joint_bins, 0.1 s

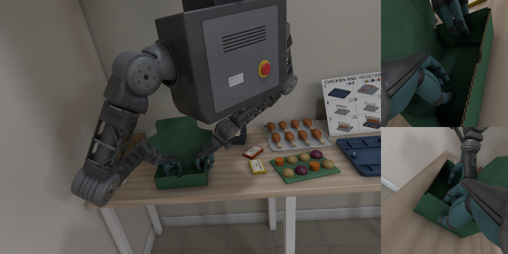R joints 23 42 -94 120 -13 -46 55, 226 -5 46, 5 7 -100, 63 77 9, 12, tips 15 36 123, 23 63 124, 7 63 124, -10 43 57. L joints 5 39 -45 102 61 -52 -55, 336 109 18, 0 0 -100, -9 100 0, 24, tips 15 -27 124, 24 -66 125, 6 -66 125, -10 -40 66. Torso joints 626. Base. Camera -523 441 680, 79 -44 -42, -55 -82 -18

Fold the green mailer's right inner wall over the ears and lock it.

125 130 129 128 120 132 132 1 128 129 127 128 127 128 128 128 128 128 128 127 128 128 128 128 128 128 128 71 128 128 128 128 128 128 128 128 128 128 128 128 128 128 128 128
